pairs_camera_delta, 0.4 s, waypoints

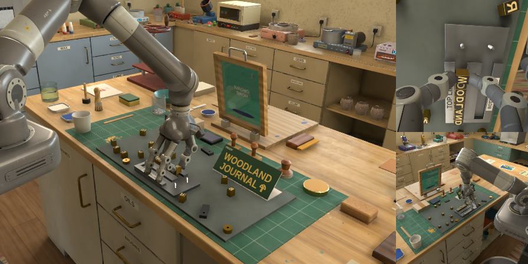R -65 104 1264, -6 92 39, -74 22 -63, 15, tips 0 -20 175, 30 96 176, 0 19 177, -30 94 176. Base. Camera 693, 2 -91 -42

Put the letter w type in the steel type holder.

position x=+0 y=+1 z=+1 rotation rx=+0.0 ry=+0.4 rz=+0.2 grip=-15 thumb thumb_x=+0 thumb_y=+13 thumb_z=-5 index index_x=+0 index_y=-1 index_z=+0 middle middle_x=+0 middle_y=-20 middle_z=-8 ring ring_x=+0 ring_y=+0 ring_z=+0 | base forward=+0 left=+0 turn_left=+0.0
